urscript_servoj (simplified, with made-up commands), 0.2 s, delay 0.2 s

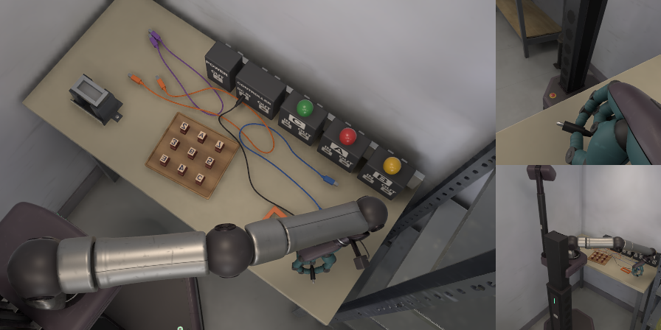R joints 49 91 28 25 140 -110 26, 400 -426 44, -36 -26 -90, -60 80 1, 2, tips 18 34 107, 19 56 109, 7 45 66, -10 42 59, -22 41 53. Torso joints 803. Camera 183 -386 1461, 24 16 -96, 58 -81 0
servoj([0.8476, 1.5930, 0.4846, 0.4312, 2.4384, -1.9280, 0.4589])
rq_move(251)
set_thumb([0.018, 0.034, 0.107])
set_index([0.019, 0.056, 0.109])
set_middle([0.007, 0.045, 0.066])
set_ring([-0.010, 0.042, 0.059])
set_little([-0.022, 0.041, 0.053])
set_torso([0.803])

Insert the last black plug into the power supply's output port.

servoj([0.7039, 1.4291, 0.4092, 0.6373, 2.3819, -1.8995, 0.4216])
rq_move(255)
set_thumb([0.018, 0.037, 0.105])
set_index([0.019, 0.052, 0.106])
set_middle([0.007, 0.044, 0.065])
set_little([-0.021, 0.041, 0.053])
